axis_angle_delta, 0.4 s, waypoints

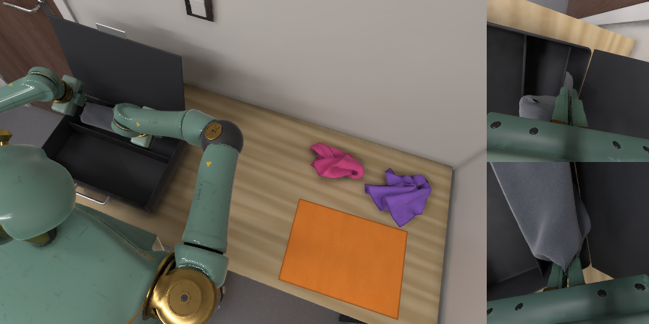R 470 92 925, 38 0 -93, 93 0 38, 5. L 484 364 924, 38 -1 -93, 93 0 38, 3. Base. Camera 76 -328 1838, 39 13 -91, 36 -93 2

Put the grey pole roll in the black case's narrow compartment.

right position: 0.9 0.0 -4.7; rotation: 0.04 -1.00 0.04 0.5; gripper: 0.0
left position: 1.5 -0.1 -4.5; rotation: -0.90 -0.40 0.17 0.2; gripper: 0.0
base: 0.0 0.0 0.0
